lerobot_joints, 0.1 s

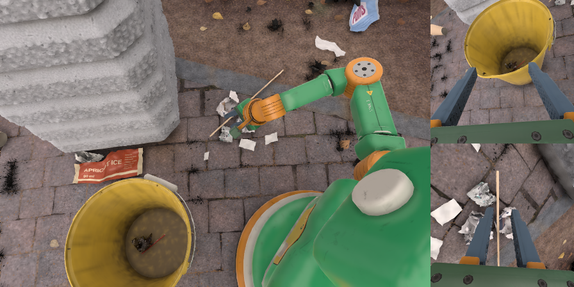R joints 87 61 -101 118 -125 64 -11, 434 -206 123, 50 1 -87, 85 -21 48, 27. L joints 101 123 -55 112 132 -90 131, 256 328 364, 67 -39 -63, -68 -68 -29, 80. Torso joints 16. Camera 227 98 846, 25 -27 -93, -79 -62 -4
{"right_j1.pos": 87.3, "right_j2.pos": 61.1, "right_j3.pos": -101.2, "right_j4.pos": 117.5, "right_j5.pos": -125.0, "right_j6.pos": 63.6, "right_j7.pos": -11.4, "right_grip.pos": 33, "left_j1.pos": 101.2, "left_j2.pos": 123.1, "left_j3.pos": -54.7, "left_j4.pos": 111.7, "left_j5.pos": 131.9, "left_j6.pos": -89.8, "left_j7.pos": 130.9, "left_grip.pos": 100, "t1.pos": 16.2}

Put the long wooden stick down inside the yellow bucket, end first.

{"right_j1.pos": 82.3, "right_j2.pos": 61.9, "right_j3.pos": -103.9, "right_j4.pos": 111.8, "right_j5.pos": -131.9, "right_j6.pos": 57.7, "right_j7.pos": -14.5, "right_grip.pos": 29, "left_j1.pos": 101.1, "left_j2.pos": 123.1, "left_j3.pos": -54.7, "left_j4.pos": 111.7, "left_j5.pos": 131.8, "left_j6.pos": -89.8, "left_j7.pos": 131.0, "left_grip.pos": 100, "t1.pos": 16.2}
